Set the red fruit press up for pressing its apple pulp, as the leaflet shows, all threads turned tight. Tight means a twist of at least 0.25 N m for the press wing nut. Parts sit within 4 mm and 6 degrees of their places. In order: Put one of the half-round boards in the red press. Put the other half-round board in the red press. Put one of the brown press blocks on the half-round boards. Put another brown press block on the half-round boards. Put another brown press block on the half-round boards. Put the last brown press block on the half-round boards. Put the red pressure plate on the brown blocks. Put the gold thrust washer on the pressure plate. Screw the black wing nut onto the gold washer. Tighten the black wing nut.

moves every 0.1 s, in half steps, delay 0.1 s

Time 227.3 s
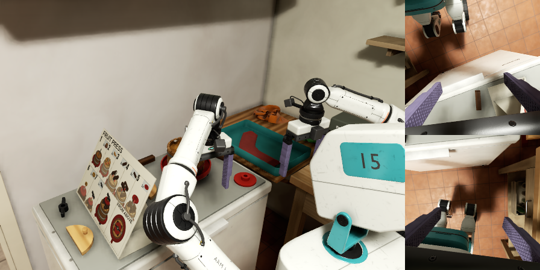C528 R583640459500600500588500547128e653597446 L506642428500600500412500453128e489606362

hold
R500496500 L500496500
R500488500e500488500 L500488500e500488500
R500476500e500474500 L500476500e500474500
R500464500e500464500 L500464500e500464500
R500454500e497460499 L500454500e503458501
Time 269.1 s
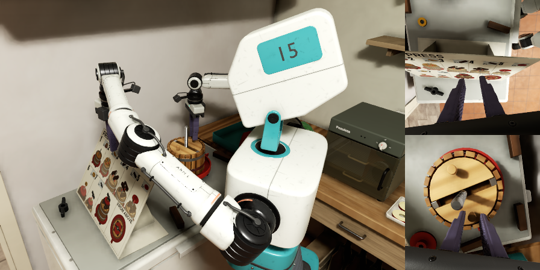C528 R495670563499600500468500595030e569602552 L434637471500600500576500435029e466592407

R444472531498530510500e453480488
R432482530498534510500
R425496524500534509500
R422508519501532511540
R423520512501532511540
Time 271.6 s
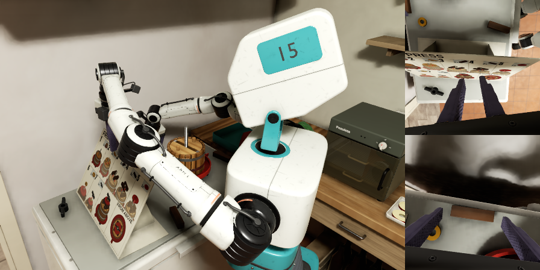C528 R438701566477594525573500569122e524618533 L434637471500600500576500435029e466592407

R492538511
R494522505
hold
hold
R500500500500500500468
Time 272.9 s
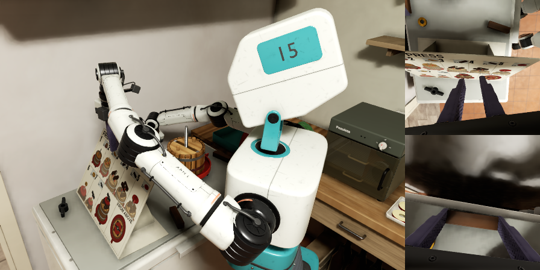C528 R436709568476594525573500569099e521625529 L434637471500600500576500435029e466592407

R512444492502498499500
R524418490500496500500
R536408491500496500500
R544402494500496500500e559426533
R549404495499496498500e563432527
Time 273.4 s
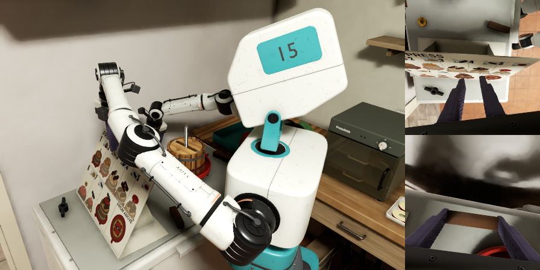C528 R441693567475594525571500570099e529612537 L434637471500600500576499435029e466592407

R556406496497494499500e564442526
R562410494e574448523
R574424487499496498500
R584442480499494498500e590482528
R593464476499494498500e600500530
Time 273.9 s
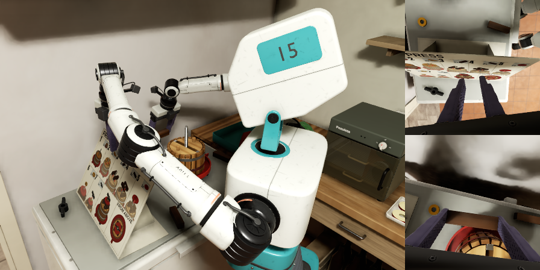C528 R459667564474594524567500574099e554596546 L434637471500600500576499435029e466592407

R595484475499496498500
R575510480
R549530491499498498500
R523526497
hold
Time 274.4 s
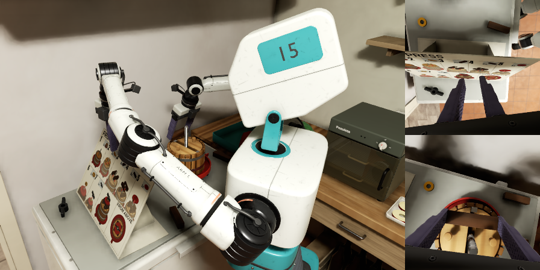C528 R479667560473594523565500576099e571600551 L434637471500600500576499435029e466592407

hold
hold
R505512497
R511526495
R508528494
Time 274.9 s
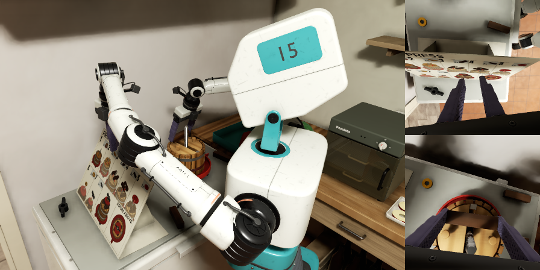C528 R479669560474594523565500576099e572600551 L434637471500600500576500435029e466592407

R503522496500500500513
R499512498
R500504500
hold
hold
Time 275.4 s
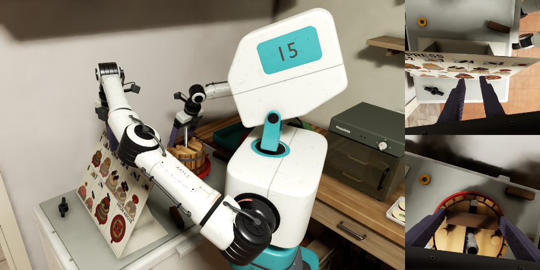C528 R480674559474594523565500576112e572602552 L434637471500600500576500435029e466592407

hold
R500478500
R502458504498500501510e504484496
R512454523
R521460550500502500500
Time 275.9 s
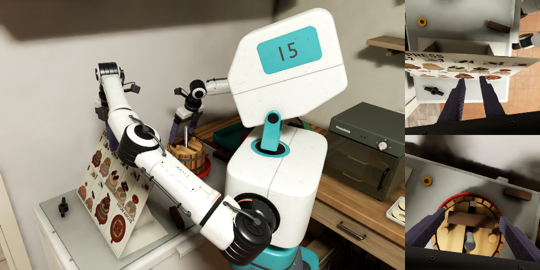C528 R481668560473594522565500576113e573600552 L434637471500600500576500435029e466592407

R523480576500506500500
R522502592500508500500
R522520597500510500500e502512504
R518530594502510499500e496518504
R516544586502508499500e490528507
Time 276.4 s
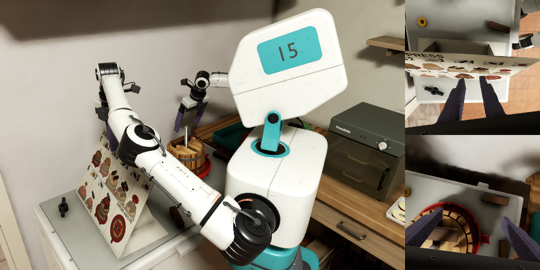C528 R486667583475594523570501572122e577602552 L434637471500600500576500435029e466592407

R517560579500508500500
R515572566
R511582553502504499500
R505588542
R499586534
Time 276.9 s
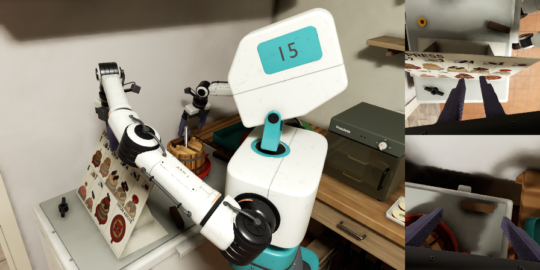C528 R490685601477594524573500568122e573610554 L434637471500600500576500435029e466592407

R497570526
R496550518e479516499
R495524507e490506498
Re497500499
R500500500
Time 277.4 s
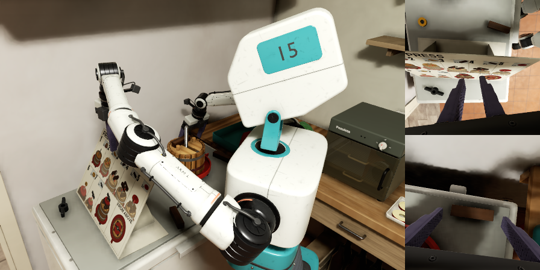C528 R489700606477594525573500568122e567616554 L434637471500600500576500435029e466592407

hold
R498502501
R494520505501500502500
R491538509
R490542512
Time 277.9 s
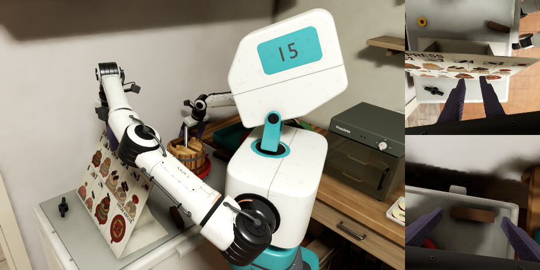C528 R487704607476594525573500568122e565619554 L434637471500600500576500435029e466592407

R492536511
R495522507
hold
hold
R500498500500500500468
R500500500
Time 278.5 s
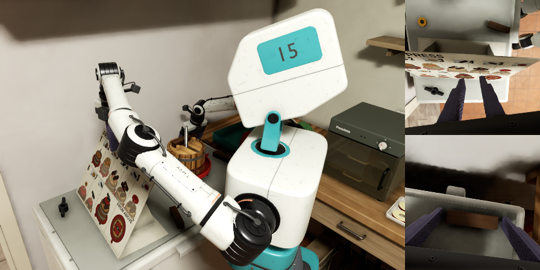C528 R486709609476594525573500568122e562622553 L434637471500600500576500435029e466592407

hold
hold
hold
hold
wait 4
R504476496
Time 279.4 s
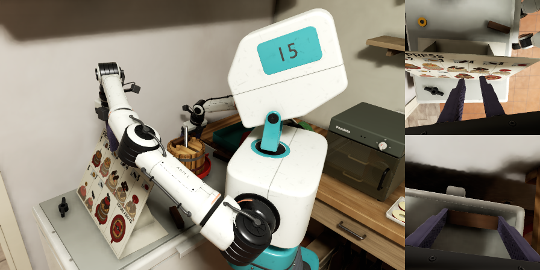C528 R486709609476594525573500568099e562621553 L434637471500600500576500435029e466592407

R509448491
R518424482e538456503
R524414472e548454503
R528410466499498498500e558468500
R530410462499496498500e562480498
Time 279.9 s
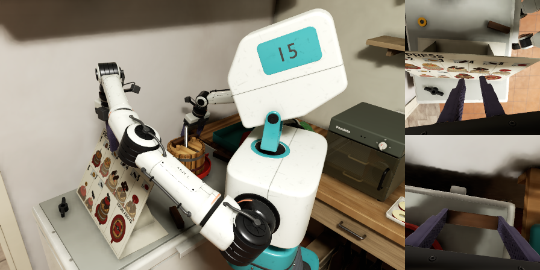C528 R491692604476594525573500568099e574612554 L434637471500600500576499435029e466592407

R534414456499494498500e561484496
R536418451499494498500e562490494
R538426443499496498500e559498493
R539434436499496498500e558504491
R538446425497494499500e554510491
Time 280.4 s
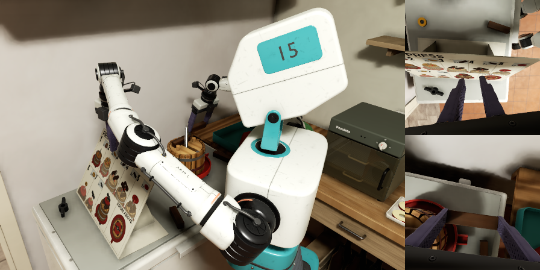C528 R500669591475594525570500571099e591611553 L434637471500600500576499435029e466592407

R536458415497494499500e543514492
R527474406499496498500e532510493
R514486399499496498500
R494494400497494499500
R474502403497494499500
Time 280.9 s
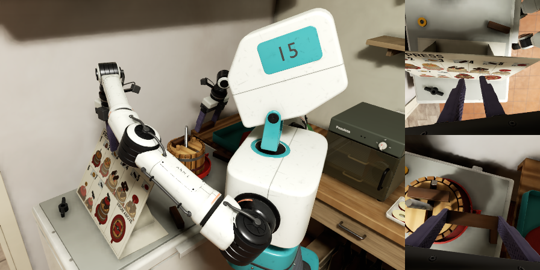C528 R508661566474594524567499575099e598613552 L434637471500600500576499435029e466592407

R453512416
R439522432
R444530456
R460532478e461482502
R479520493
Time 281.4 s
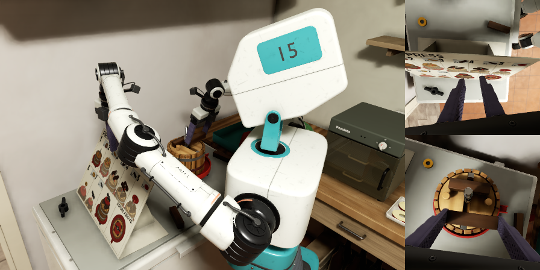C528 R495666548475594523565499576099e584605553 L434637471500600500576499435029e466592407

hold
R500500500
hold
R500502500
R498514501499500498500
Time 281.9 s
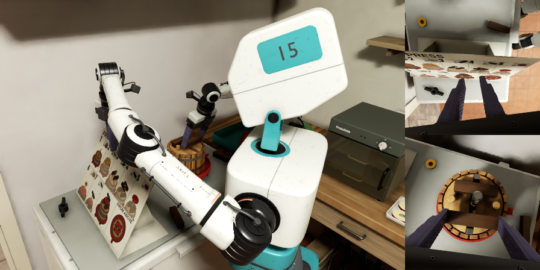C528 R494668548474594522565500576099e584605553 L434637471500600500576500435029e466592407

R496526504497500495500
R496526504
R498522501497500499513
R500512500
hold
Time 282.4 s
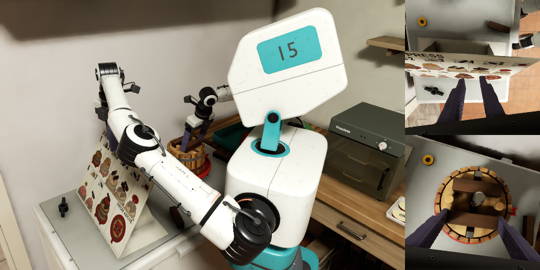C528 R493674548476595520565500576099e582606553 L434637471500600500576500435029e466592407

R500502500
hold
hold
hold
R500478500 L490494480
R502456495500498500510 L479490459
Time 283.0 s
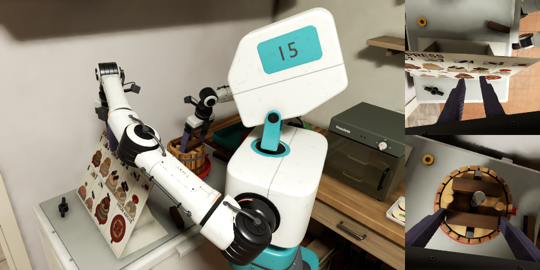C528 R493674548476595520565500576112e582606553 L434637471500600500576500435029e466592407

R502448468498488496500 L473496446
R502456441497476495500e490474494 L475504450
R495474420496468493500 L483506471
R490492404496466491500 L496502491500500500500
R488508401493466490500
